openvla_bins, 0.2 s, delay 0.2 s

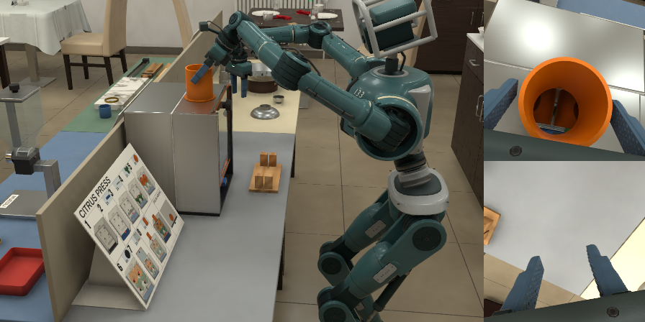R -11 -264 2232, 1 90 43, -60 -34 72, 51. L -134 -270 1818, -63 66 40, 14 -41 90, 104. Base. Camera 1685, -1 -91 -41

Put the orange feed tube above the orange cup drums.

128 128 128 128 128 128 119 135 121 124 128 128 128 243 128 128 128
